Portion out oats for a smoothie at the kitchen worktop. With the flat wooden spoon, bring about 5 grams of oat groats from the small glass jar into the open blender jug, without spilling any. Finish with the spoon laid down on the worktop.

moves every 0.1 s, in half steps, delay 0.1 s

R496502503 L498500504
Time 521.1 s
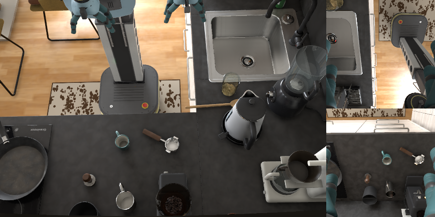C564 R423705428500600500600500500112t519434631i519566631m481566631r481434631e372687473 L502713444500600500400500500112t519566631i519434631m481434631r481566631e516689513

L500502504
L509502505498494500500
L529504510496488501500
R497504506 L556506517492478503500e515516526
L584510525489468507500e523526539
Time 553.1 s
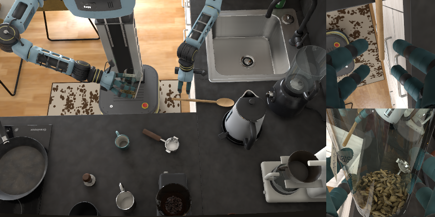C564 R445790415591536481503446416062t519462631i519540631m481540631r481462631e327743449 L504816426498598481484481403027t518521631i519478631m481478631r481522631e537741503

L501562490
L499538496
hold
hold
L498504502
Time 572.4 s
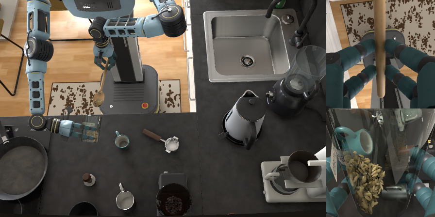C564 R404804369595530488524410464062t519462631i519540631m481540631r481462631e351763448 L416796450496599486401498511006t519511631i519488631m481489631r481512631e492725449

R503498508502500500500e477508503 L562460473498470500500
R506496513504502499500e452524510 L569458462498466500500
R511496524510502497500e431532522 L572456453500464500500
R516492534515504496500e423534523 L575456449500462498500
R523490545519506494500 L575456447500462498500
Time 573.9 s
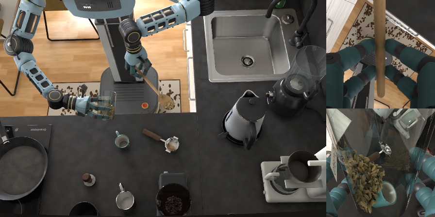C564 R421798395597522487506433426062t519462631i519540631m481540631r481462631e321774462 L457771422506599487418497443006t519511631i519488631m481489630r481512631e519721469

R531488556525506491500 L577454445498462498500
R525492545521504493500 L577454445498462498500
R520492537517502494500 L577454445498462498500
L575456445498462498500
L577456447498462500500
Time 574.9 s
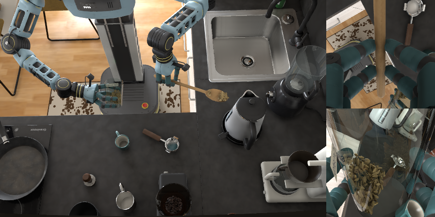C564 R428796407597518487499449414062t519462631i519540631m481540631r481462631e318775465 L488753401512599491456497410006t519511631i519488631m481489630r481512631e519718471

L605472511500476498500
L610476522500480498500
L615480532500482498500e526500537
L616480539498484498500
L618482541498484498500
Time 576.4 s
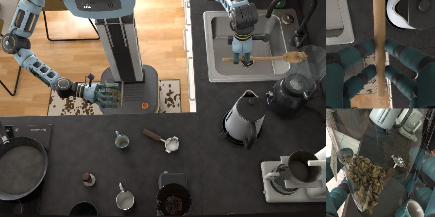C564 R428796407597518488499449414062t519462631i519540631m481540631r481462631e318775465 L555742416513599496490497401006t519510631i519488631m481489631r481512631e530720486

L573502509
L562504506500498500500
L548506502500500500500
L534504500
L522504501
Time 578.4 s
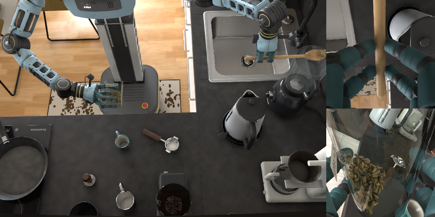C564 R427796407597518488499449414062t519462631i519540631m481540631r481462631e317775465 L574743417511599496492497400006t519510631i519488631m481489631r481512631e521716474

hold
L495500505496500500500
L495500505490500501500
L495500507480500501500
L495500507469502504500
L495500509459502505500
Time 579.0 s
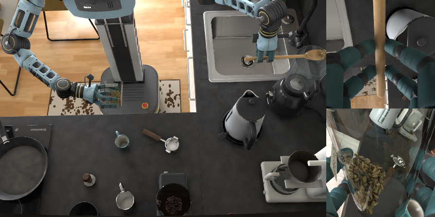C564 R427796407598518488499449414062t519462631i519540631m481540631r481462631e317775465 L574743417511599491492492401006t519510631i519488631m481489631r481512631e524717478

L495500509453502506500
L495498509449502508500
L495498509447504507500
R498502502 L493498507445504507500
L495500507445504507500
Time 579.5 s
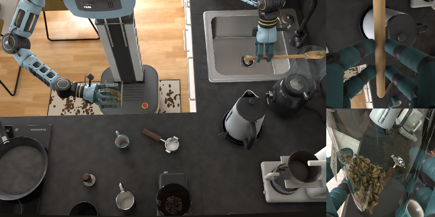C564 R427796407597518488499449414062t519462631i519540631m481540631r481462631e317775465 L574743417507592460492461408006t519510631i519488631m481489631r481512631e535727496

L495500507445504507500
R498500502 L497502508445504507500
L497502508445502507500
L497502508447502507500e496564564
L495502507447502507500
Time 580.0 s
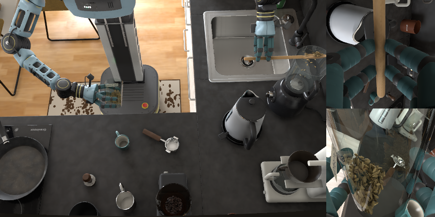C564 R428796407597518488499449414062t519462631i519540631m481540631r481462631e317775465 L573742417502572430492431428006t519510631i519488631m481489631r481512631e538739512

L495502505447504507500
L496504503447504507500
L497502506447504507500
L497502506453502506500
L497502506461502505500
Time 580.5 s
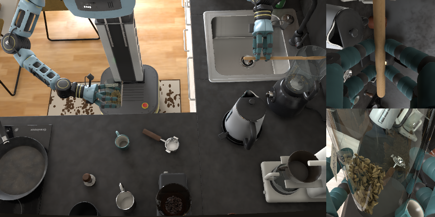C564 R428796407597518488499449414062t519462631i519540631m481540631r481462631e318775465 L573742417497543410495410457006t519510631i519488631m481489631r481512631e536751523

L498502504473502503500t500489495r500483492e489534511
L498502504482502502500
hold
hold
hold
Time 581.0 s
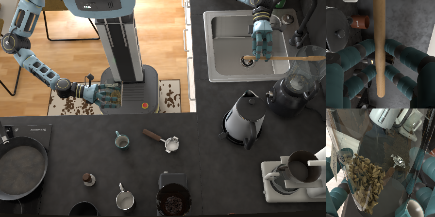C564 R428796407597518488499449414062t519462631i519540631m481540631r481462631e318775465 L573742417495528404497404472006t519510631i519488631m481489631r481511631e534758527

hold
hold
hold
L496498503
L494498503
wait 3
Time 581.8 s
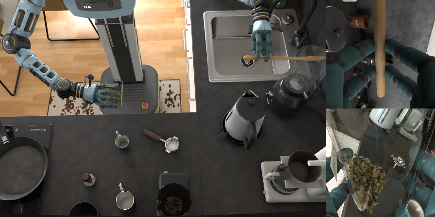C564 R428796407597518488499449414062t519462631i519540631m481540631r481462631e318775465 L572742417495528404497404472006t519510631i519488631m481489631r481511631e534759527

hold
L495494505506500499500
L493486505512500499500
L485476508522498499500
L472468511532498498500
L448466512545498496500
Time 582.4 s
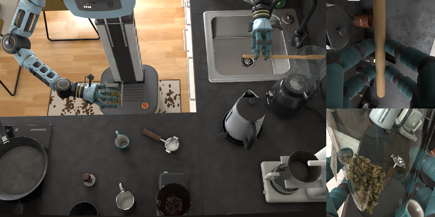C564 R428796407597518488499449414062t519462631i519540631m481540631r481462631e318775465 L572740418496535406497406465006t519510631i519488631m481488631r481511631e534756526

L420468514553498497500
L389478514559496497500
L367492516561496497500
L359510515561496497500
L363532513559496497500
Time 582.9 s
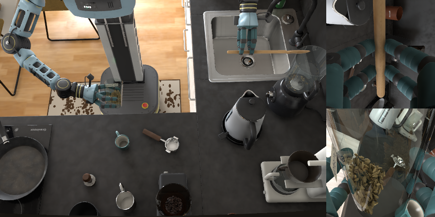C564 R428796407597518488499449414062t519462631i519540631m481540631r481462631e318775465 L554736420498565424496424435006t519510631i519488631m481488631r481511631e537747522

L380560509557496499500
L398588507554496501500
L417614504554496501500
L431634503552496502500
L439644501552498502500
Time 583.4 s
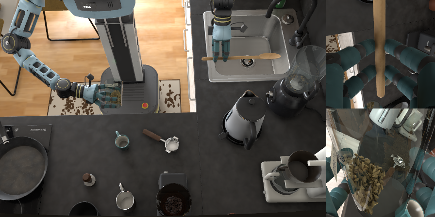C564 R428796407597518488499449414062t519462631i519540631m481540631r481462631e318775465 L534751422501588453499453412006t519510631i519488631m481488631r481511631e538741515

L443650501550498502500
L446650499550498502500
L448650500546496502500t499490496m501517492r501483492
L456648497542496503500e491486430
Re500494498 L465648492534496502500e489488430
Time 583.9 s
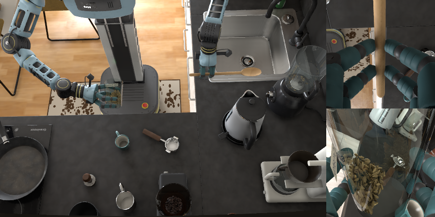C564 R428796407597518487499449414062t519462631i519540631m481540631r481462631e318775465 L523780422500599485501485401006t518510631i519488631m481488631r481511631e538738506

L475644487526498501500
L486642484516498500500
L496636481510498499500
L500630482
L504620482504500500500
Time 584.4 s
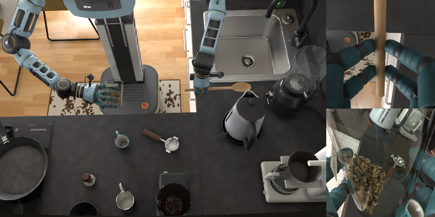C564 R428796407597519487499449414062t519462631i519540631m481540631r481462631e318774465 L520808419499600501503501400006t518511631i519488631m481488631r481511631e535737494

L506610485e480514447
L506594487
L505578491
L505558495
L502542498
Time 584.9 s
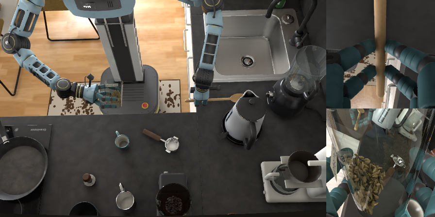C564 R427796407597518487499449414062t519462631i519540631m481540631r481462631e318774465 L521827416498600504503504400006t518511631i519488631m481488631r481511631e531740484

L500528500
L500518500
L498510500
hold
L498502502
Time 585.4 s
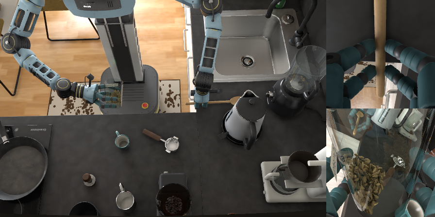C564 R428796407597518488499449414062t519462631i519540631m481540631r481462631e318774465 L521832416498600503503503400006t518511631i519488631m481488631r481511631e530742482

hold
hold
R509502505502502498500 Lt500494498i500510496m500509497r500491497
R525506509506502497500 Lt500501500i500501500m500499500r500499500
R552512517515504496500 Lt500502500i500498500m500498500r500502500
R578518524521504495500 Lt500504500i500496500m500496500r500504500
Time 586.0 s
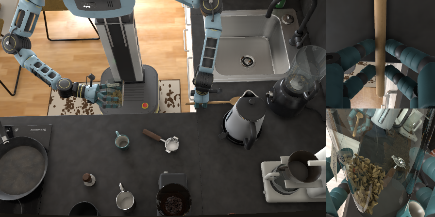C564 R430796407598518487498451413062t519462631i519540631m481540631r481462631e318775465 L521833416499600503503503400009t518512631i519487632m481487631r481512631e530742482

R605524531527506493500 Lt500510500i500490500m500490500r500511500
R625528536532508490500e584524472 Lt500512500i500489500m500489500r500512500
R638530539535508490500e600528476 L498498502t500509500i500492500m500492500r500508500e498496498
R642532542538508489500 L498494502t500504500
R644532542538508489500 L498482502
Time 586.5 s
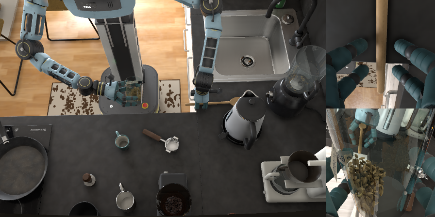C564 R452801412598515487492469405062t519462631i519540631m481540631r481462631e332779461 L522833416499600502503503400032t518524631i519476632m481476631r481523631e530742482

R642532542538508489500 L498470502
R634528541535508490500 L498448504
R622526537531508492500 L500424502t500505500i500494500m500495500r500506500
R601522533525506493500 L498398502t500517500i500483500m500483500r500518500
R575516526521506495500 L496376501t500528500i500472500m500471500r500529500
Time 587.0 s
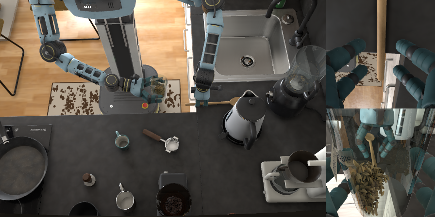C564 R478806419598511485486492401062t519462631i519540631m481540631r481462631e355786463 L522824416499600502503502400037t518527631i519473632m481474631r481526631e532740484

R546510518 L487360504500504500500t500526500i500473500m500473500r500527500
L475350507500508500500i500481499
L456348511498514498500i500491499m500491499
R500502502 L438352514499522496500e499466506
L413368519499532494500
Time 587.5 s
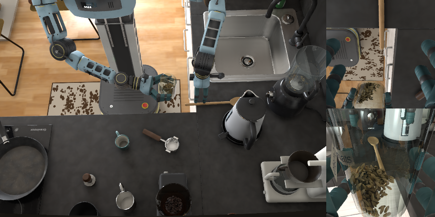C564 R486808422598510484484500401062t519462631i519540631m481540631r481462631e365787466 L518797416499600501498501400094t518556632i519445631m481445631r481555631e534735490

L390388523499540494500
L372416526499546492500
L359440529497550492500
L366462528497548494500
L382476526499542496500
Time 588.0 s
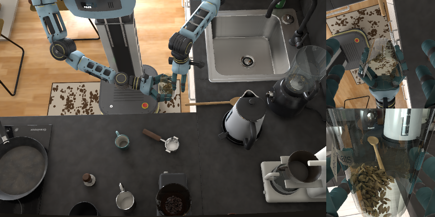C564 R486808422598510484484500401062t519462631i519540631m481540631r481462631e366787466 L497778420504600498471500404095t518556632i519445631m481444631r481555631e532730488

L419486518500530498500
hold
L479500505500508500500
hold
L496502503
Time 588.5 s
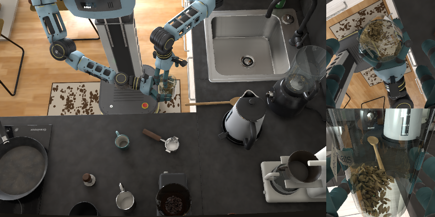C564 R486808422598510484484500401062t519462631i519540631m481540631r481462631e366787466 L484775422506600497456500410095t518556632i519445631m481444631r481555631e530727483

hold
hold
L498506502
L498514502
L498528502e498498498
L496542501
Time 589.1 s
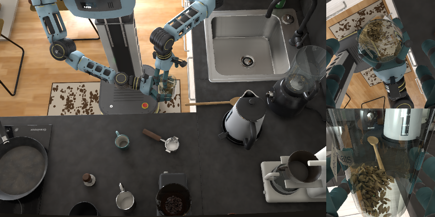C564 R486808422598510484484500401062t519462631i519540631m481540631r481462631e366787466 L484776422506600497456500410095t518556632i519445631m481444631r481555631e530727483

L496554501
L496562501
L496562501
L498558502t500496500i500504500m500505500r500496500
L498546502
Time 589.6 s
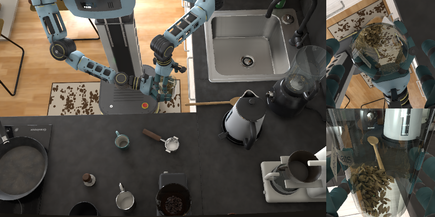C564 R486808422598510484484500401062t519462631i519540631m481540631r481462631e366787466 L484787422506600497456500410095t518556632i519445631m481444631r481555631e530729482

L498534504i500504500m500505500r500496500
L498522504500500500500t500496500i500504500m500505500r500496500
Li500504500m500505500r500496500
Lt500496500i500504500m500505500r500496500
Lt500496500i500504500m500505500r500496500
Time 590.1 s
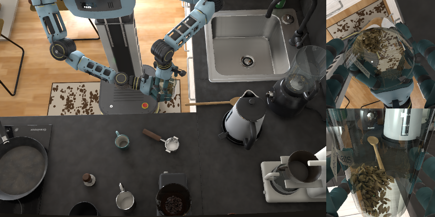C564 R486808422598510484484500401062t519462631i519540631m481540631r481462631e366787466 L484792422506600497456500410083t518550632i519450631m481452631r481550631e530730482

Li500504500m500505500r500495500
Lt500496500i500504500m500505500
Lt500496500i500504500m500505500r500495500
Lt500496500i500504500m500505500r500495500
Lt500496500i500505500m500505500r500495500
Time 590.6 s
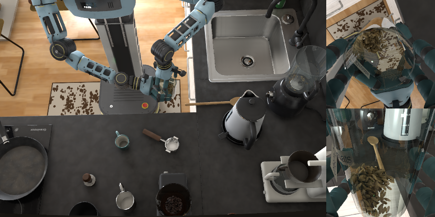C564 R486808422598510484484500401062t519462631i519540631m481540631r481462631e366787466 L484793422506600497456500410073t518544631i519455631m481458631r481544631e530731482

Lt500496500i500499500m500505500r500495500
Lt500501500i500499500m500499500r500495500
Lm500499500r500495500
Lt500501500m500501500r500499500
Lt500491499i500514500m500515499r500487499
Lt500482498i500527497m500528495r500474495
Lt500476496i500537493m500536491r500465491
R498500502 Lr500466490
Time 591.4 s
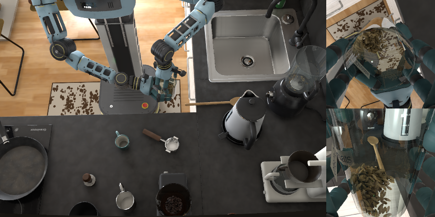C564 R486808422598510484484500401062t519462631i519540631m481540631r481462631e366787466 L484793422506600497456500410066t519540631i519458631m481462631r481536631e530731482

hold
Rt500515498i500479497m500479497r500521496
Rt500505500i500493500m500493500r500507500
Rt500499500i500501500m500501500r500499500
Rt500497500i500503500m500503500r500497500
Rt500495500i500504500m500504500r500495500
Rt500483500i500516500m500516500r500482500
Rt500483500i500516500m500516500
Rt500489500i500510500m500510500r500488500
hold
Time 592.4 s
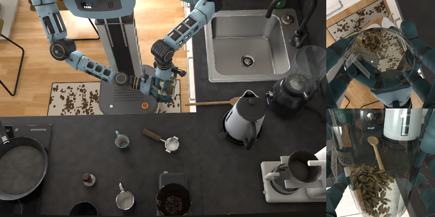C564 R486808422598510484484500401091t519446631i519554631m481554631r481448632e366787466 L484793422506600497456500410065t519540631i519458631m481462631r481536631e530731482

Rt500501500
Ri500499500m500499500
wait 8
R490500503
R477498505
R457498507 L502498502
R438494510 L508498503500502500500
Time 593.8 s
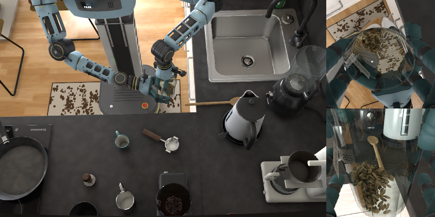C564 R485808422598511484483500401095t519444631i519556631m481556631r481444632e364787466 L484793422506600497456500410065t519540631i519458631m481462631r481536631e530731482

R422494514500498500500 L528496505
R413492517 L551496510500504500500
R417492516 L583494514500504500500
R430494515 L611494518500508500500
R450496510 L633496519500512500500
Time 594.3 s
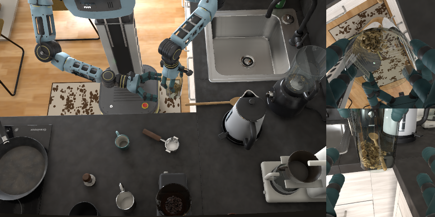C564 R470807424598511484484500401095t519444631i519556631m481556631r481444632e349788464 L493792423505600497454500411065t519540631i519458631m481462631r481536631e532732486

R469498508 L643500520500516498500
L649506521498520498500
L650512523498524498500
L650516523500526498500
L650516523500528498500
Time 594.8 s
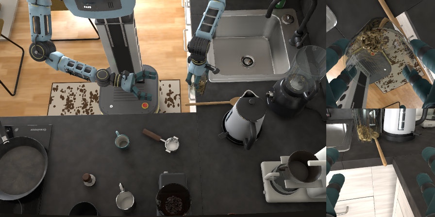C564 R465806425598511484484500401095t519444631i519556631m481556631r481444632e342788465 L521793426504600496444499417065t519540631i519458631m481462631r481536631e537737501

L648518523500528498500
L644522522500528498500
L628532522499524496500
L608542524499520496500
L578552524499514496500i501534493m501535491r501467491
